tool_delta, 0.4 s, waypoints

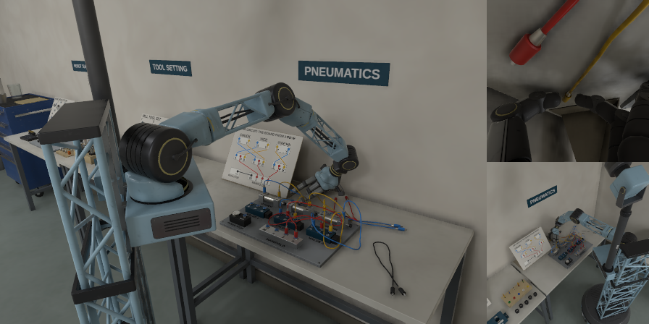R 291 786 1531, -40 81 44, -84 -13 -52, 23, tips 0 -24 158, 30 125 157, 0 22 160, -30 125 157. Camera 795, -2 37 93, 100 6 0

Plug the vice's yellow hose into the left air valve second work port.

R501500502500499499496t500503501i500499500m500496500r500500500
